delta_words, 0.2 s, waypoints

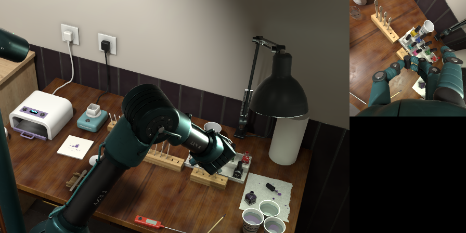R 167 1109 1175, -2 72 69, 83 -37 42, 12, tips 0 -17 144, 35 78 145, 12 14 147, -12 14 146, -35 86 142. Camera 1299, 4 63 78, 100 -6 0

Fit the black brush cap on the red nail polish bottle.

R right 46 down 3 away 28 tipaway 11 cw 4 tipleft 10 close 12t500509497i500499499m500492497r500493497l500503498
